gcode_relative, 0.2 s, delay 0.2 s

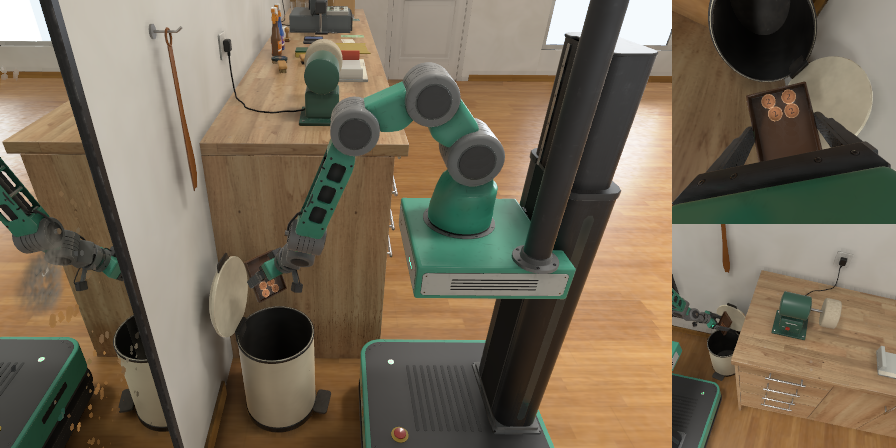R 547 -176 569, 46 -51 -73, 74 67 0, 99. Camera 343 914 1432, 0 -85 -53, -100 0 1

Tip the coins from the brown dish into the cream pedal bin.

G91 G1 X-0.2 Y-0.1 Z-5.8 A-5.0 B-5.4 C3.9 S89.7
